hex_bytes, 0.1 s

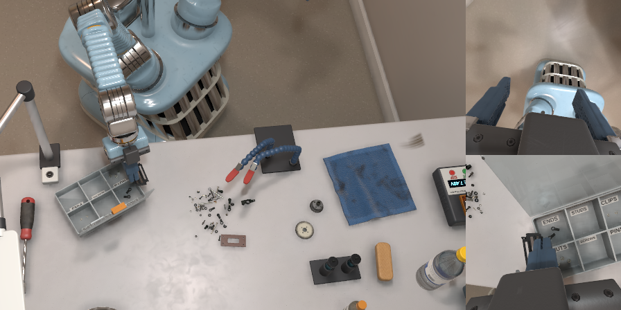R -92 1349 606, 13 94 -32, -90 -2 -44, 1. L 384 1303 1205, 0 100 0, -59 0 -81, 94. Camera 1429, 10 89 44, 99 -11 0

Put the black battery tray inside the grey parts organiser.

7B48E67DA83377A77AF89803803801800800800000
